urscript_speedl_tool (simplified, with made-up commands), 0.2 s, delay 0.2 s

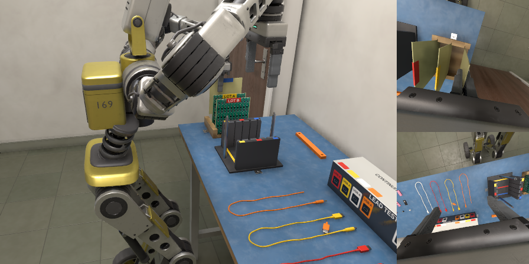R 148 212 725, 0 100 0, -26 0 97, 110. L 98 446 1296, 1 100 0, -24 0 97, 4. Base. Camera 617, 1 45 89, 100 -2 0

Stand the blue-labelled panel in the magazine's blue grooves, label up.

right: speedl(in_tool([0.000, 0.000, 0.000, 0.00, 0.00, 0.00]), a=5)
right: rq_move(0)
left: speedl(in_tool([-0.006, -0.013, -0.232, 0.01, 0.00, -0.13]), a=5)
left: rq_move(255)
set_base([0.000, 0.000, 0.00])
